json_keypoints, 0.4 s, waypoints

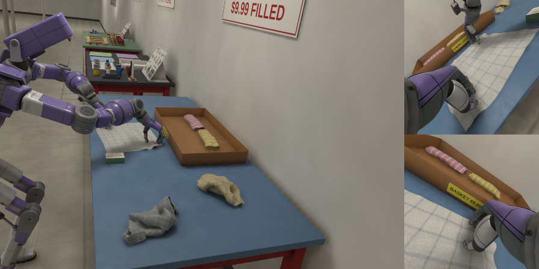R 704 -64 15, 0 5 -100, 100 -3 0, 39, tips 15 19 124, 21 74 125, 4 72 124, -12 75 122. L 471 136 14, -1 -5 -100, -95 31 0, 14, tips 16 -33 123, 21 -63 125, 4 -62 124, -13 -58 122. Base. Camera 371 -1569 694, 35 86 -37, 94 -32 12
{"right": {"points": [703.5, -70.0, 134.8, 674.5, -62.8, 14.9, 733.2, -64.6, 15.0], "thumb": [14.9, 19.3, 124.1], "index": [21.2, 73.7, 125.0], "middle": [4.0, 72.4, 124.5], "ring": [-12.1, 74.6, 121.5]}, "left": {"points": [472.6, 142.2, 134.3, 454.9, 141.6, 14.4, 487.3, 131.0, 14.5], "thumb": [15.6, -33.2, 123.4], "index": [20.7, -62.8, 124.7], "middle": [4.1, -61.9, 124.3], "ring": [-12.7, -58.1, 121.6]}, "base": [0.0, 0.0, 0.000]}

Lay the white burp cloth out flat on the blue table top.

{"right": {"points": [705.1, -70.4, 132.8, 675.4, -63.3, 12.9, 736.2, -65.4, 13.1], "thumb": [14.8, 19.2, 123.9], "index": [21.6, 74.3, 124.6], "middle": [4.0, 76.9, 126.6], "ring": [-12.1, 74.7, 121.5]}, "left": {"points": [471.9, 142.0, 131.2, 453.0, 141.7, 11.3, 487.1, 130.6, 11.3], "thumb": [15.3, -32.1, 123.4], "index": [20.7, -63.2, 124.8], "middle": [4.0, -62.3, 123.8], "ring": [-12.7, -58.0, 121.6]}, "base": [0.5, -0.3, 0.000]}
